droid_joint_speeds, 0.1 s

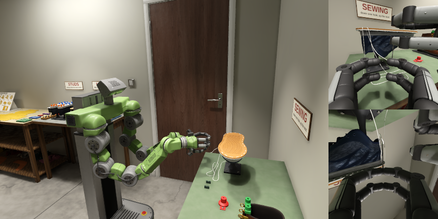R joints -16 5 55 78 44 -60 -93, 678 67 980, 80 61 0, -61 80 0, 0, tips 18 -6 130, 18 6 130, -18 6 130, -18 -6 130. L joints -1 -26 67 87 42 -49 80, 644 104 904, 94 -35 0, -35 -94 0, 12, tips 18 14 131, 18 -14 131, -18 -14 131, -18 14 131. Torso joints 414. Base. Camera 890 -1037 1444, -40 89 -24, 92 40 -5

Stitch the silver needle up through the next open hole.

[0.00, 0.02, 0.02, -0.02, -0.01, -0.03, 0.03, 1.00, 0.000, 0.000, 0.000, 0.000, 0.000, 0.000, 0.000, 0.000, 0.000, 0.000, 0.000, 0.000, -0.29, 0.13, -0.03, -0.09, -0.53, 0.13, 0.36, 0.90, 0.000, 0.000, 0.000, 0.000, 0.000, 0.000, 0.000, 0.000, 0.000, 0.000, 0.000, 0.000, -0.014, 0.000, 0.000, 0.00]
